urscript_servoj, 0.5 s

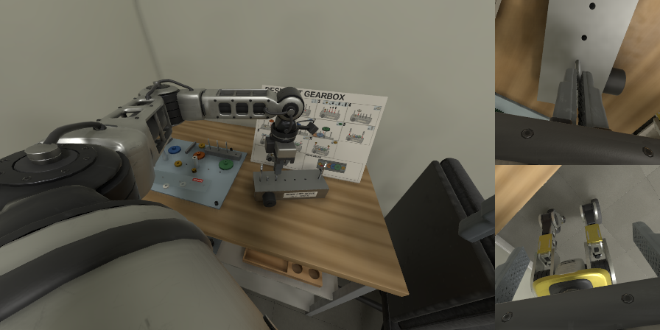R joints 110 34 -71 118 -60 107 -88, 300 -100 324, 0 0 -100, 0 -100 0, 110. L joints 77 57 -80 107 -97 92 7, 429 255 105, 0 0 -100, -67 -75 0, 4. Torso joints 441. Base. Head 45 43. Camera 99 59 469, 52 52 -68, 71 -71 0
servoj([1.9206, 0.5926, -1.2433, 2.0606, -1.0471, 1.8664, -1.5433]) # right
rq_move(0) # right
servoj([1.3481, 0.9912, -1.3910, 1.8639, -1.6909, 1.5986, 0.1306]) # left
rq_move(245) # left
set_torso([0.441])
set_base([0.000, 0.000, 0.0000])
set_head([0.7864, 0.7492])

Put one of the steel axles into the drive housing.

servoj([1.3389, 0.9904, -1.3947, 1.8624, -1.6992, 1.5898, 0.1389]) # left
rq_move(203) # left
set_base([0.000, 0.000, -0.0002])
set_head([0.7840, 0.7495])
